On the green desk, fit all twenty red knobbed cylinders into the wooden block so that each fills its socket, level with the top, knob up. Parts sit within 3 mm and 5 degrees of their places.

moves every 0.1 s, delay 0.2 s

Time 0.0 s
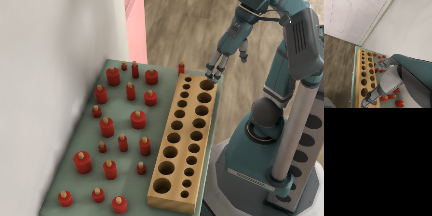C548 R538701465500600499423500437096t515488623i521606624m504606625e601717523

hold
B500500497
B500500489
B500500477
B500500464
B500500454
R500500501 B500500445
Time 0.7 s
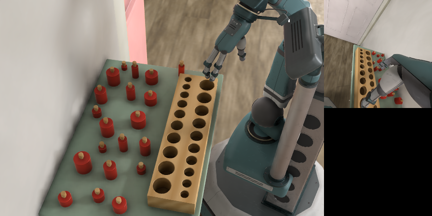C548 R536701468500600500420500440096t515488623i521606624m504606625e602717523

B500500437
B500500430
B500500425
B500500422
B500500420
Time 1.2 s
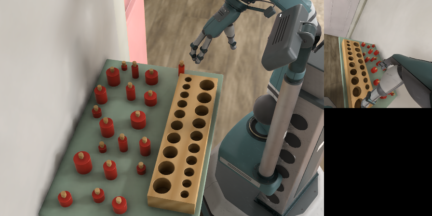C548 R529701486500600500407500462096t515488623i521606624m504606625e607717522

B500500421
B500500423
B500500427
B500500431
B500500438
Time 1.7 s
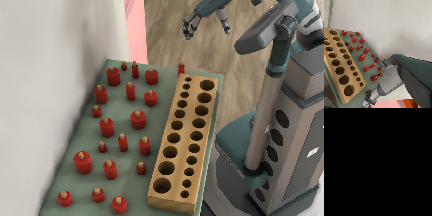C548 R527701508500600500400500490096t515488623i521606624m504606625e612717520

B500500447
B500500457
B500500467
B500500478
B500500490
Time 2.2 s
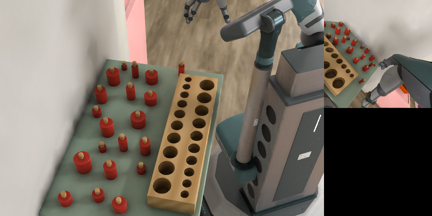C548 R528701521500600499400500508096t515488623i521606624m504606625e614717518

R500500499 B496500498
B487500501
R500500499 B475500501
B465500501
B456500500
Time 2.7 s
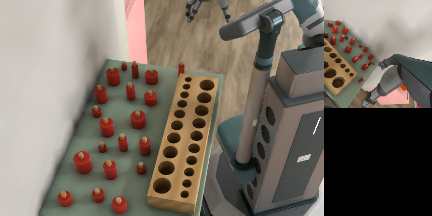C548 R530701517500600499401500511096t515488623i521606624m504606625e616717513

B447500500
B440500500
B436500500
B434500500
B433500500
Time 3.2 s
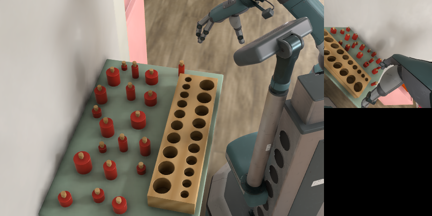C548 R538701490500600499401500511096t515488623i521606624m504606625e623717485

B433500500
B436500500
B441500500
B447500500
B455500500
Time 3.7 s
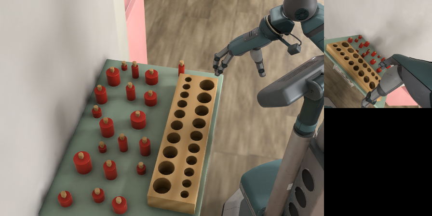C548 R547701456500600499401500511096t515488623i521606624m504606625e632717452

B465500500
B475500500
B486500500
hold
hold
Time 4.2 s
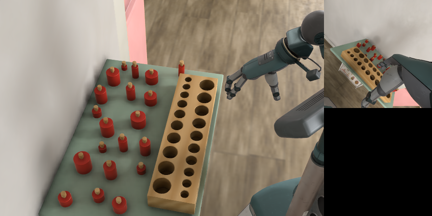C548 R551701440500600500401500511096t515488623i521606624m504606625e636717436

hold
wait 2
R500499500
R500497500e500497500
R500493500e501492500
R500488500e501488500
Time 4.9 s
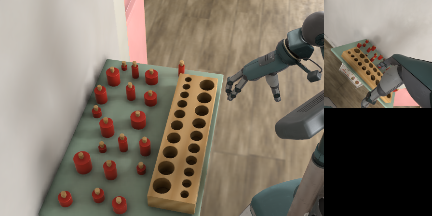C548 R551701440500600499401500511096t515488623i521606624m504606625e637717435

R500484500e501484500
R500481500e500481500
R500477500e498479500
R500474500e495478500
R500475500e496478500
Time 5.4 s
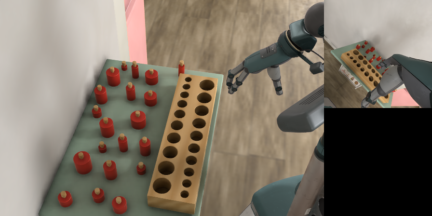C548 R551692440500600499401500511096t515488623i521606624m504606625e636708435

R500477500e498479500
R500479500e500479500
R500479500e500479500
R500480500e502479500
R500480500e502479500
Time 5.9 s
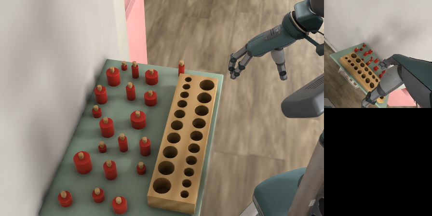C548 R551680440500600499401500511096t515488623i521606624m504606625e635697435

R501479500e500479500
R500479500e500479500
R500478500e499479500
R500479500e500479500
R500480500e501479500
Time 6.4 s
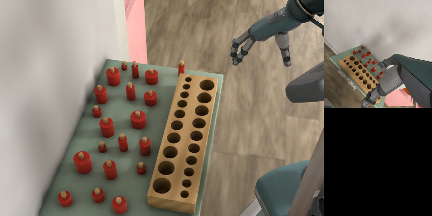C548 R551669440500600499401500511096t515488623i521606624m504606625e635687435

R500479500e501479500
R500479500e501479500
R500479500e500479500
R500479500e500479500
R500479500e500479500
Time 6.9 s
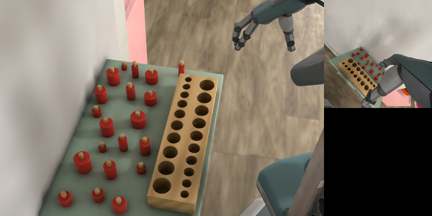C548 R551657440500600499401500511096t515488623i521606624m504606625e635674435

R500479500e500479500
R501478500e500479500
R500479500e500479500
R500480500e501479500
R500480500e501479500
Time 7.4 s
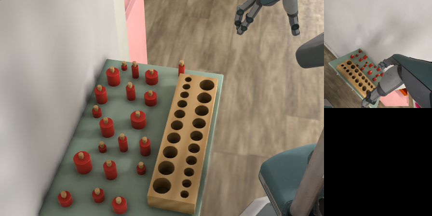C548 R551647440500600499401500511096t515488623i521606624m504606625e635665435

R500479500e501479500
R500479500e500479500
R500479500e500479500
R500479500e500479500
R500481500e502479500
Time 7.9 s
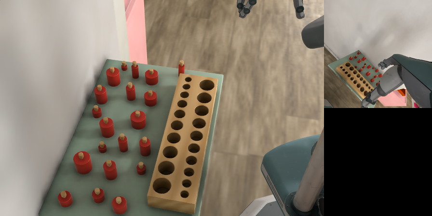C548 R551634440500600499401500511096t515488623i521606624m504606625e635651435

R500485500e506480499
R501489500e505485499
R501493500e502491500
R500496500
hold
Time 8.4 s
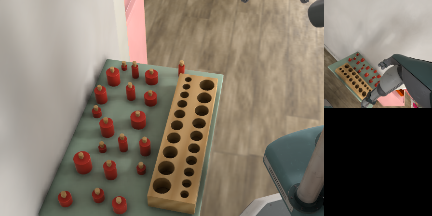C548 R551627440500600499401500511096t515488623i521606624m504606625e637643435

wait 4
Ri501500500m501500500
Ri502500500m502500500
hold
hold
hold
Ri501500500
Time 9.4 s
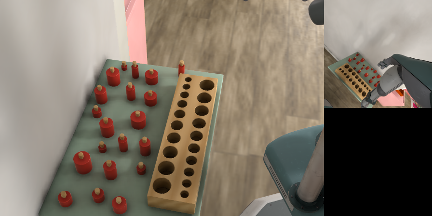C548 R551626440500600499401500511096t515488623i524605624m506606625e637643435

hold
R497502501t500506501i501491501m500493500
R485508501t500511501i500485501m500488500
R473515501500500501500t500513501i500486501m500488500
R466524501t500513500i500489500m500488500
R466532501500499501500t500512500i500489500m500488500
R467538502500499502500t500513500i500489500m501488500
R467542502t500513500i500489500m501488500
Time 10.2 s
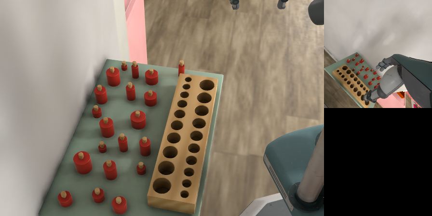C548 R539634440499600499401499510072t515503624i524588626m506591625e634642435

R470544502t500511500i500488500m500488500
R473545501500500502500t500510500i500488500m500488500
R476546501t500509500i500489500m500488500
R478546502501499502500t500509500i500494500m500495500
R476547502t500505500i500496500m500495500
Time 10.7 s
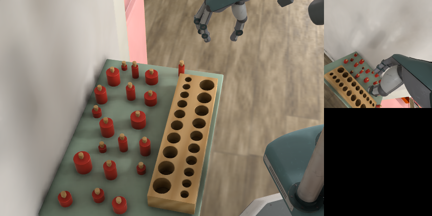C548 R523657441497600499401497510037t515520624i524570626m506573625e634642435

R474546501t500503500m500496500
R472547501500500501500i500498500m500498500
R471547502500500502500t500505499i500497499m500497499
R471547502t500501500i500500499m500499500
R472547502500500502500t500502500i500501500
